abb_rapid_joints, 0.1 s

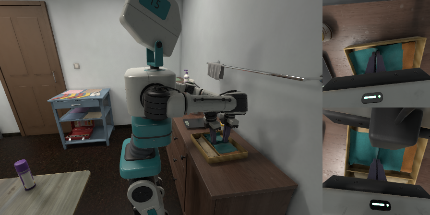R joints 86 -2 -111 83 -105 68 -92, 450 71 29, 21 1 -98, 6 -100 0, 2. L joints 72 14 -85 65 -104 85 54, 532 76 29, -4 0 -100, 6 -100 0, 5. Torso joints 396. Base. Camera -10 -725 588, 14 93 -35, 99 -15 -2
T_ROB_R: MoveAbsJ [85.9,-2.3,-111.2,82.9,-104.7,67.6,-92.0], vmax, fine, tool0;
T_ROB_R: g_MoveTo 2.1;
T_ROB_L: MoveAbsJ [72.2,13.8,-85.2,64.8,-104.0,84.7,54.2], vmax, fine, tool0;
T_ROB_L: g_MoveTo 4.7;
Set_torso [396.5];
Set_base [0.0,0.0,0.0];

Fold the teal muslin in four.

T_ROB_R: MoveAbsJ [87.1,-1.9,-110.3,83.8,-103.7,68.5,-92.2], vmax, fine, tool0;
T_ROB_R: g_MoveTo 0.0;
T_ROB_L: MoveAbsJ [73.1,14.1,-84.7,65.7,-103.4,85.9,54.6], vmax, fine, tool0;
T_ROB_L: g_MoveTo 6.0;
